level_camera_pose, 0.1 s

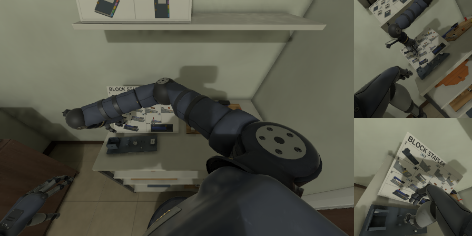R -313 504 366, 0 100 0, 32 0 95, 29, tips 14 25 125, 24 68 126, 6 68 126, -10 40 66, -22 39 60. L -413 511 61, 7 91 42, -15 43 -89, 96, tips 15 12 123, 21 -106 124, 4 -106 125, -13 -107 122, -28 -104 102. Base. Head -41 49. Camera 1468, 0 76 65, 100 0 0
R422626341500600500532500595029t500500500i500500500m500500500r500500500l500500500 L397628265507591542485543411096t500500500i500500500m500500500r500500500l500500500 B500500500 E500500

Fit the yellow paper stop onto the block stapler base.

R433621344500600500545500589029i500501500 L397628265507591542485542411096
